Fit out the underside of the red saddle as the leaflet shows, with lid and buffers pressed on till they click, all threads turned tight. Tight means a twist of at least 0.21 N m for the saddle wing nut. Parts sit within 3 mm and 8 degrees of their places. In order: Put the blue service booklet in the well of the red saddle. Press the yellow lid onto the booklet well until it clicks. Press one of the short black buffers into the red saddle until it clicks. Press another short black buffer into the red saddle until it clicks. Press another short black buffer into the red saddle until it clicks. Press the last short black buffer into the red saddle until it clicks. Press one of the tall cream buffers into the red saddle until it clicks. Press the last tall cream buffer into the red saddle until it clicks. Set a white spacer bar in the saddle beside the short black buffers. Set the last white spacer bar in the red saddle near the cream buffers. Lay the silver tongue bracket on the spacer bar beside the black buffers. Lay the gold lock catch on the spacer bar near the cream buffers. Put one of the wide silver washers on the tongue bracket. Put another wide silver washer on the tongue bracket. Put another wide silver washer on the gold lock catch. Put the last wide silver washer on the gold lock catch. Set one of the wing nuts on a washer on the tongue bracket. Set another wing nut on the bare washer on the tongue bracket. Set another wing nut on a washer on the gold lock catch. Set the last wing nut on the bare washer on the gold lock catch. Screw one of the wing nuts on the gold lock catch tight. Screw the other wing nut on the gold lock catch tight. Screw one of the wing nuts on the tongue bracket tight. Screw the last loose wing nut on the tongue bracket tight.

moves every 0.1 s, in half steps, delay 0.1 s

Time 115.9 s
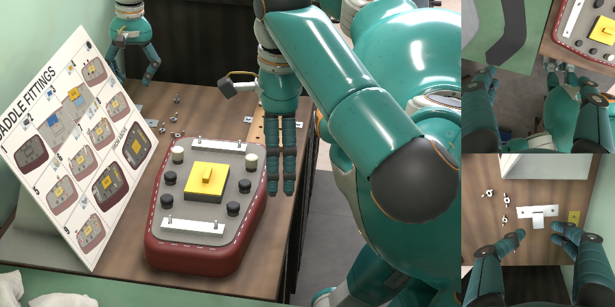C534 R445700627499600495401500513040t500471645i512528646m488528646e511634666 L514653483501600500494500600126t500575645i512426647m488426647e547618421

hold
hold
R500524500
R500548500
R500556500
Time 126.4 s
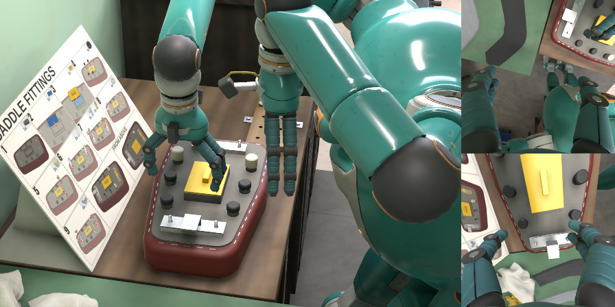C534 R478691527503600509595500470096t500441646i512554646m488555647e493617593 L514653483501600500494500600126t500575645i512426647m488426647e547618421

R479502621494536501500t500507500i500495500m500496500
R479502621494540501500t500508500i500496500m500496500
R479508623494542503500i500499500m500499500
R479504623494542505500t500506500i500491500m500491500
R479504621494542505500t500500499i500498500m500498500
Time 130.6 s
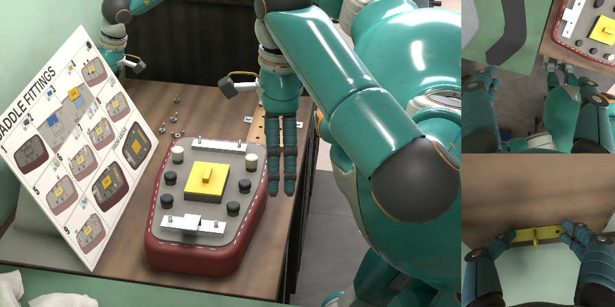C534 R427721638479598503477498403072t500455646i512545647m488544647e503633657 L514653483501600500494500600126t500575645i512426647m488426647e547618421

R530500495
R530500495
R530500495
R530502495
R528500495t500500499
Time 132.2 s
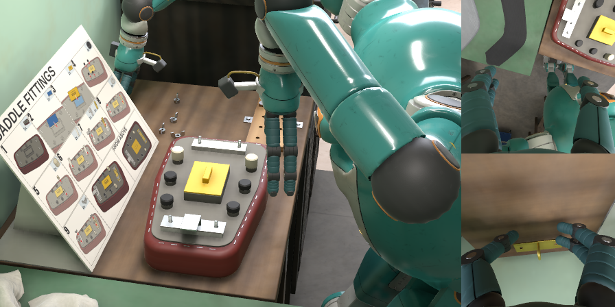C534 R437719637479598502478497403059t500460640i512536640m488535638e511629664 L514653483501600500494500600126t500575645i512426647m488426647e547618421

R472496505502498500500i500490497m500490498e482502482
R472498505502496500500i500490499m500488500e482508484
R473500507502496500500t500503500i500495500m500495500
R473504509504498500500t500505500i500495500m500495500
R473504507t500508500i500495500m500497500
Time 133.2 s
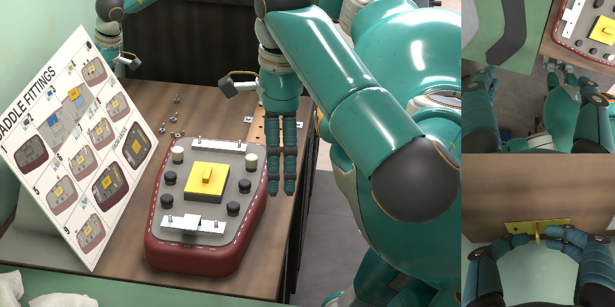C534 R423720640480598504482501402023t500478630i512518631m488518631e502634655 L514653483501600500494500600126t500575645i512426647m488426647e547618421

Rt500501499i500499499m500499499
Rt500504499i500497499m500497499
Rt500500502i500502501m500502501
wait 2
Rt500504500i500496500m500496500
Rt500506500i500495500m500495500
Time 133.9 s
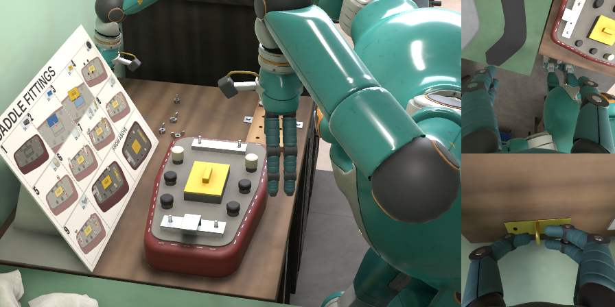C534 R423721640480598505482501402020t500481630i512517630m488518630e502634655 L514653483501600500494500600126t500575645i512426647m488426647e547618421

hold
Rt500504500i500495500m500495500
Rt500503500i500495500m500495500
Rt500503500m500495500
Rt500504500i500495500m500495500
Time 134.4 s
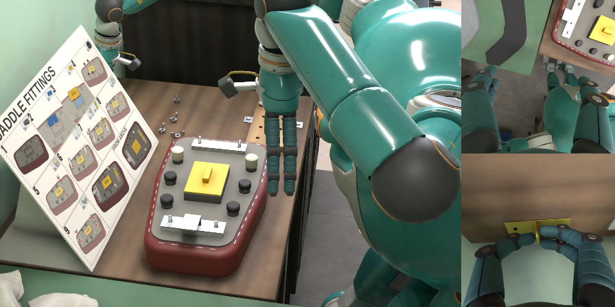C534 R423721640480598505482501402006t500488630i512510630m488510630e502634655 L514653483501600500494500600126t500575645i512426647m488426647e547618421

Rt500504500i500495500m500498500
Rt500500499i500500499
Rt500502498i500499499m500498499
Rt500502497i500499498m500497498
Rt500504498i500497499
hold
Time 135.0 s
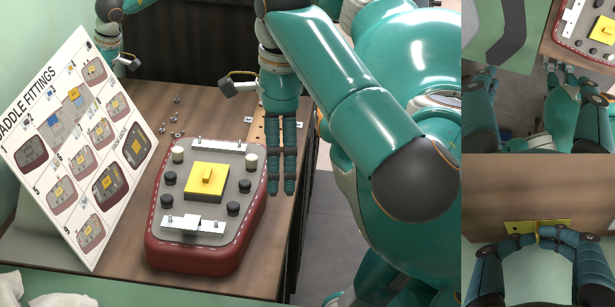C534 R423721640480598505482501402003t500489630i512508630m488508631e502634655 L514653483501600500494500600126t500575645i512426647m488426647e547618421

hold
R510498499
R522498496t500503498
R530498495
R532498495
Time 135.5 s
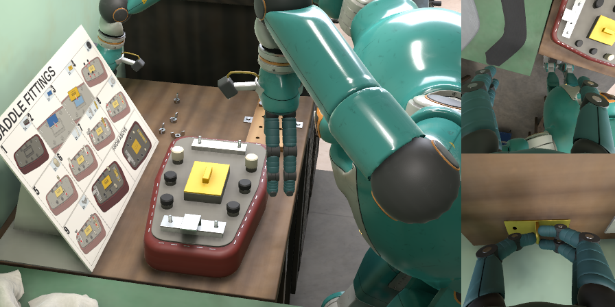C534 R426720640480598505482501402002t500489630i512508631m488508630e503633656 L514653483501600500494500600126t500575645i512426647m488426647e547618421

R531498493t500502498m500498499
R531500493t500502499i500498499
R534500494
R532500495m500499500
R529500493
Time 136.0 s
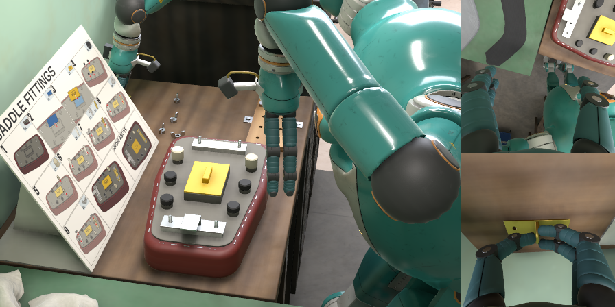C534 R434720638480598505482501402002t500489630i512508631m488508630e508630661 L514653483501600500494500600126t500575645i512426647m488426647e547618421

R526502495
R516502498
hold
hold
hold
R500500500t500501499i500499499
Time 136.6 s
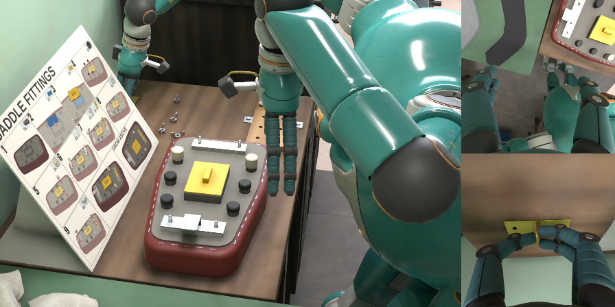C534 R439720637480598505482501402002t500489630i512508631m488508631e511629663 L514653483501600500494500600126t500575645i512426647m488426647e547618421

R500498500t500501500i500499500m500499500
Rt500498500i500502500m500502500
R500496500t500497500i500503500m500503500
R500490498t500496500i500505500m500505500
R500482498t500492500i500509500m500509500
R500478500t500485500i500516500m500516500
R500478500t500485500i500516500m500516500
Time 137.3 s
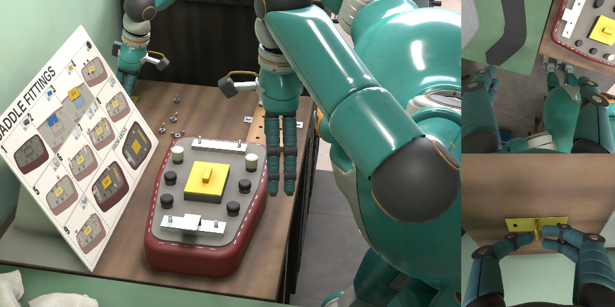C534 R439718637480598505482501402015t500482630i512515631m488515631e511628664 L514653483501600500494500600126t500575645i512426647m488426647e547618421

R500484500
hold
hold
hold
R500488502502482498500t500501500e502494500
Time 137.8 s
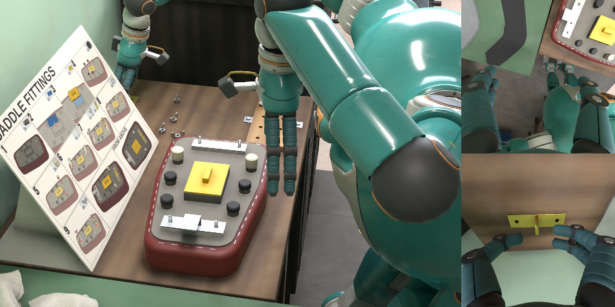C534 R439715637480598505482501402043t500469630i512529631m488528631e512627664 L514653483501600500494500600126t500575645i512426647m488426647e547618421

R500474502501460494500e504492502
R498474502501438490500e502502502
R498484502501420488500e496510500
R498488502503410488500e491510495
R500492500507406487500e483512488
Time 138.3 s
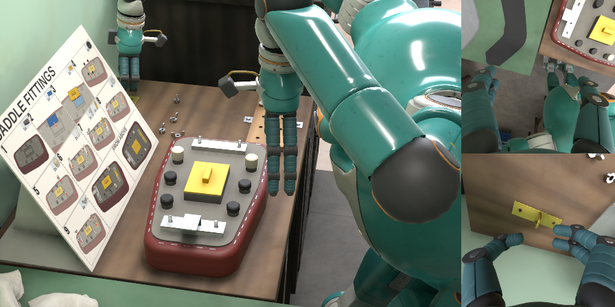C534 R438710638486599498524501403042t500470630i512529631m488529631e513626664 L514653483501600500494500600126t500575645i512426647m488426647e547618421

R498488498509406491500e482508486
R498490500509406491500e482508484
R498488500511408493500e486504485
R498486500511416495500e491498487
R500494502508446497500
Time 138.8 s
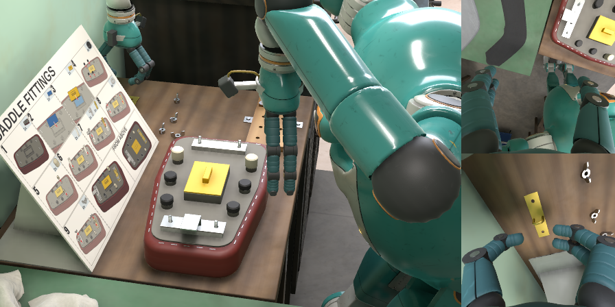C534 R438707638498600498590501456042t500470630i512529631m488529631e508628661 L514653483501600500494500600126t500575645i512426647m488426647e547618421

hold
hold
hold
hold
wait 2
R500520498
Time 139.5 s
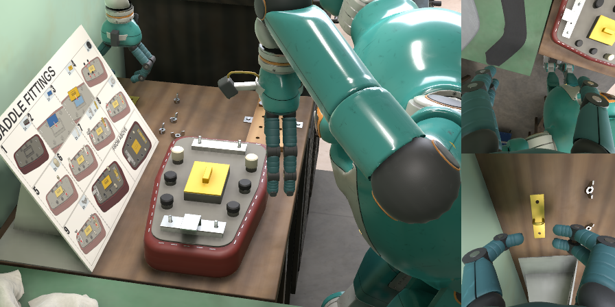C534 R438706638500600501597500478042t500470630i512529631m488529631e507628660 L514653483501600500494500600126t500575645i512426647m488426647e547618421

R500540498
R500552498
R500552498500498500500
R500554498
R500554500500500500500
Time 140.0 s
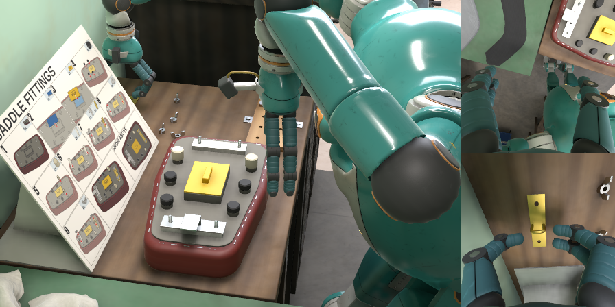C534 R439718637500600501598500479042t500470630i512529631m488529631e506633659 L514653483501600500494500600126t500575645i512426647m488426647e547618421

R500548500
R498536500
R498520500
R500508500
hold
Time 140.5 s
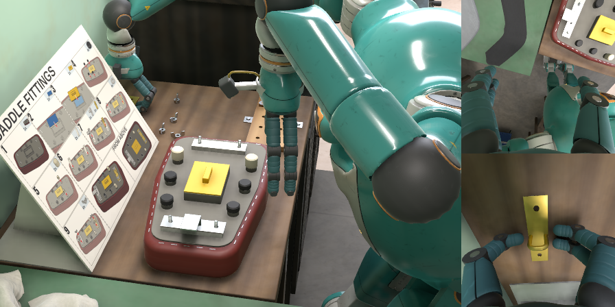C534 R438726637500600501598500478042t500470630i512529630m488529630e504638658 L514653483501600500494500600126t500575645i512426647m488426647e547618421

hold
R500504500t500505500i500495501m500496501
R500502500
Rm500495501
Rt500503500i500495500m500495500
Ri500495500m500495500
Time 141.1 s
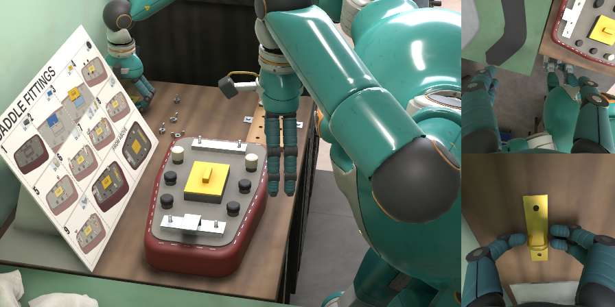C534 R438726637500600501598500478033t500475630i512525631m488525630e504638658 L514653483501600500494500600126t500575645i512426647m488426647e547618421

Rt500502500i500495500m500495500
Rt500503500i500495500m500495500
Rt500503500i500495500m500495500
Rt500504500i500495500m500495500
R504500500t500500499i500499500m500500499
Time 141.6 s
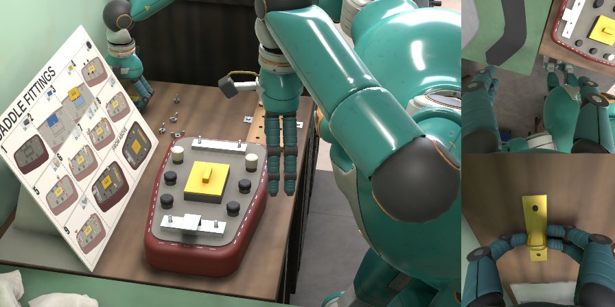C534 R438726637500600501598500478025t500477630i512519631m488519631e504638658 L514653483501600500494500600126t500575645i512426647m488426647e547618421

R513482493500496498500t500502498i500499499m500499499
R529462485500490498500
R549442470500476500500t500504498i500497498m500497499
R572436458500462500500t500504499i500497499m500496499e544452531
R583432451500450500500t500504499i500496499e548452531
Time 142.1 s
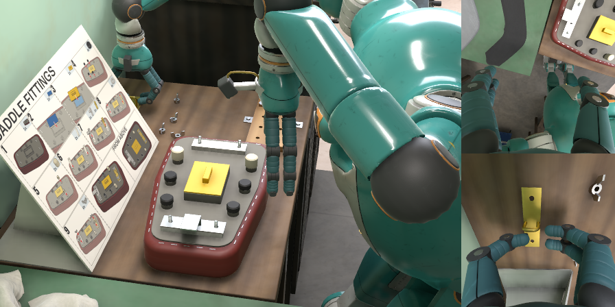C534 R444719634501600501599500487022t500479628i512517630m488518630e508633662 L514653483501600500494500600126t500575645i512426647m488426647e547618421

R585432448500442498500t500504499m500497499e545460529
R587434448500436498500t500503502i500497502m500497502e543470523
R589440446500432498500t500503502i500497502m500497502e536476518
R589458434500430498500t500503502i500497502m500497502e521482508
R584478420500428498500t500504500i500495500m500495500e499484490
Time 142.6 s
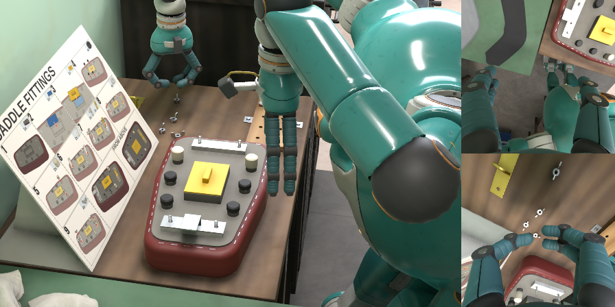C534 R470700619499600502589500546011t500484629i512513631m488513631e520623669 L514653483501600500494500600126t500575645i512426647m488426647e547618421

R568492406500428496500t500504500i500495500m500495500
R555500393500430496500t500504500i500494500m500495500
R546500386500436498500t500504500i500495500m500495500
R544504387500440498500t500504500e436488427
R541508395500450498500t500504500e439486420
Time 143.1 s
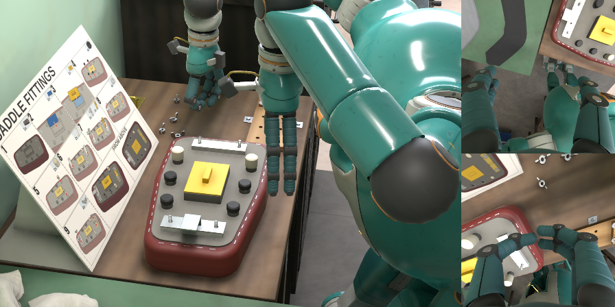C534 R486698592500600502543498590000t500490629i512506631m488506631e512619660 L514653483501600500494500600126t500575645i512426647m488426647e547618421

R536510407500462500500t500502500
R527514433498474500500t500501499i500498499m500498499
R517516456498484498500t500503498i500496498m500496498
R508510479t500504497i500495497m500495497
R501504494i500496498m500496498
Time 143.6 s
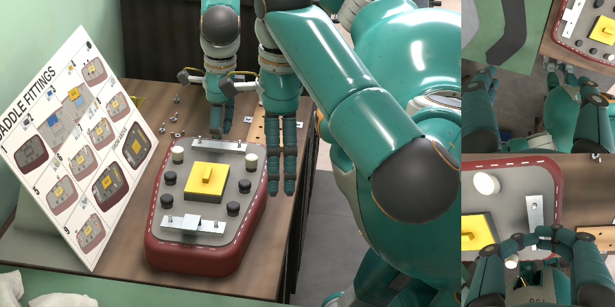C534 R493701573500600502517498599000t500493629i512503630m488504630e500618643 L514653483501600500494500600126t500575645i512426647m488426647e547618421

Rt500500499i500499500m500499500
Rt500500501i500501500
Rt500500501
Rt500501500
hold
Rm500500499
hold
Ri500499500
R498498502500498500500
R489488513500494500500t500495501i500506501m500506501
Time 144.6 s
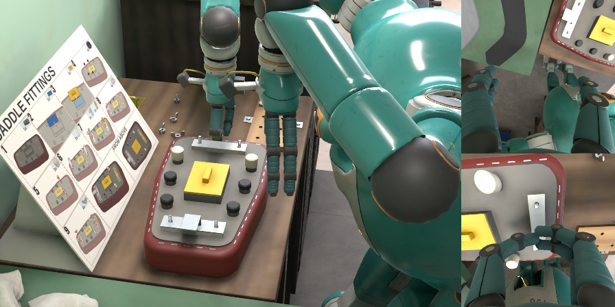C534 R494702572501600502517498599000t500493629i512503630m488503630e499618642 L514653483501600500494500600126t500575645i512426647m488426647e547618421

R479478528500488502500t500485501i500517501m500517501
R458480553500474502500t500478502i500524500m500524501
R438492577500460500500t500481500i500521500m500521500
R428500592500446498500e537518562
R426500597500434500500e538516556
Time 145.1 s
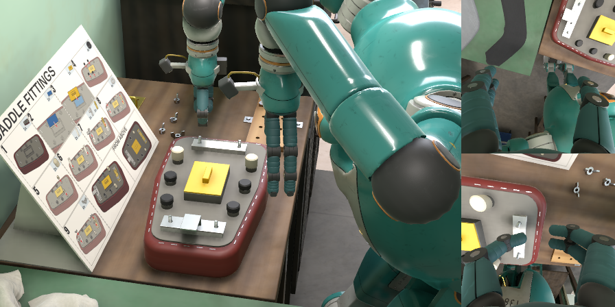C534 R483698586500600502493498600036t500473630i512525631m488525631e505620652 L514653483501600500494500600126t500575645i512426647m488426647e547618421

R426498595500426502500e533514547
R426500595500422500500
R424500597500420500500
R424504597500422502500
R424508595500424502500
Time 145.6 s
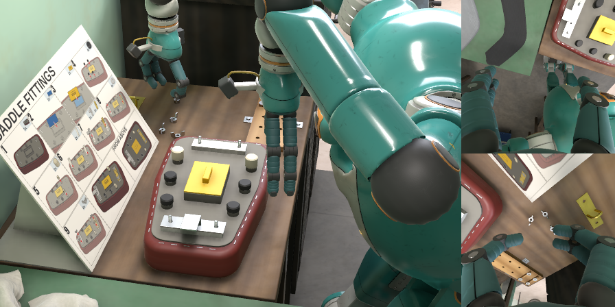C534 R465698609501600501436500577043t500470630i512529631m488529631e513625664 L514653483501600500494500600126t500575645i512426647m488426647e547618421

R426512593502430502500
R433522586502440502500e490518497
R442530573500452502500e485520494
R458530553500468502500e487516493
R473526533502482500500e489514493
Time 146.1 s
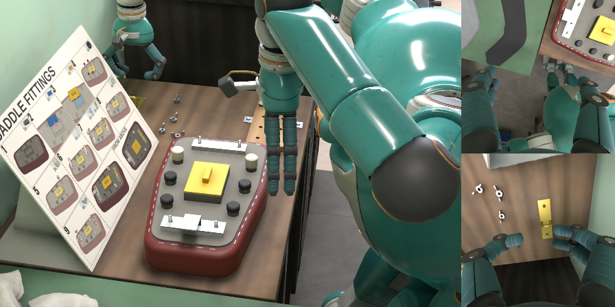C534 R445704634501600500404501527043t500470630i512529631m488529631e512630665 L514653483501600500494500600126t500575645i512426647m488426647e547618421

R488512517502492502500
R496504504
hold
R500500498500500500500
hold
R500500500
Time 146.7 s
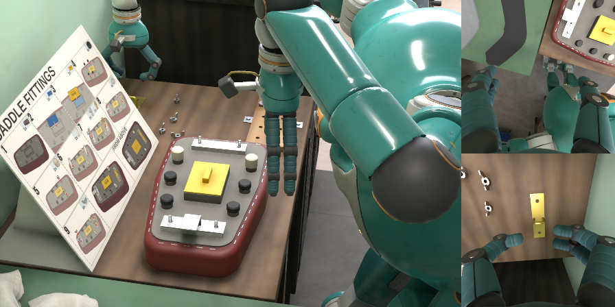C534 R442706637500600501402500521043t500470630i512529631m488529631e510632664 L514653483501600500494500600126t500575645i512426647m488426647e547618421

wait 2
R500518500
R500538500
R498552500
R498554500
R500554500
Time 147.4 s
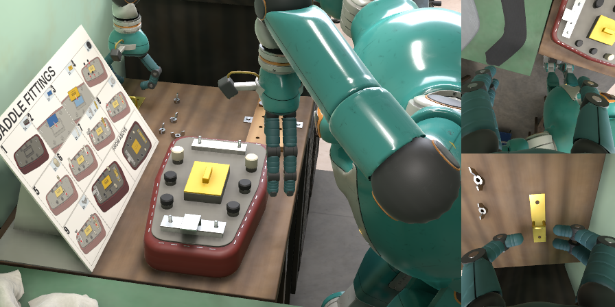C534 R442713637500600501402500521043t500470630i512529631m488529630e509635664 L514653483501600500494500600126t500575645i512426647m488426647e547618421

R500552500
R500546500
R500536500
R500518500
R500506500
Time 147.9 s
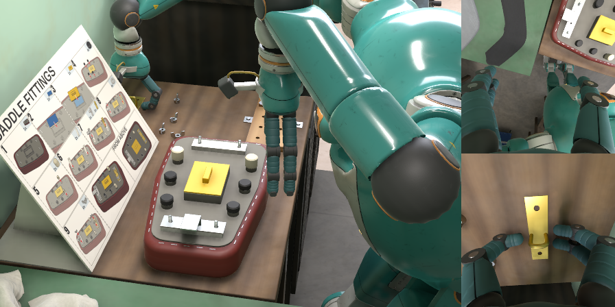C534 R442726637500600501402500521043t500470630i512529631m488529630e507641663 L514653483501600500494500600126t500575645i512426647m488426647e547618421

hold
hold
Rt500506500i500496500m500496500
R500502500i500495500m500495500
Rt500506500
Ri500495500m500495500
